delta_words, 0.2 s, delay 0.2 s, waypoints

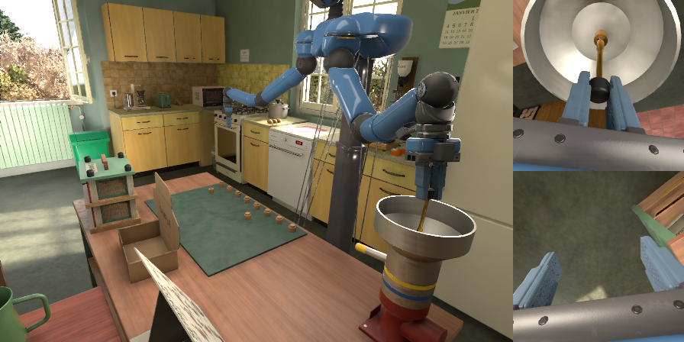R -190 398 2089, 0 100 0, 14 0 -99, 94. L 388 262 604, 2 98 -20, 99 0 10, 22. Base. Camera 1453, 1 34 94, 100 -2 0

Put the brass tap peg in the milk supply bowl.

R left 1 down 1 away 1 L down 15 tipaway 0 close 9 B500500500
